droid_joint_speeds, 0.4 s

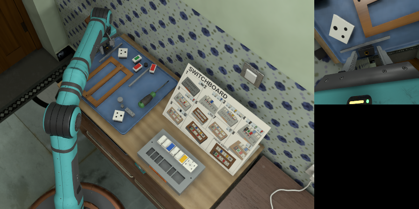R joints -25 22 79 0 79 -52, 793 349 40, 0 0 -100, -98 22 0, 59. Camera 33 -493 1500, 39 27 -88, 58 -82 0

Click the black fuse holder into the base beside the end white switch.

[0.00, 0.00, 0.00, 0.00, 0.00, 0.00, 0.82]
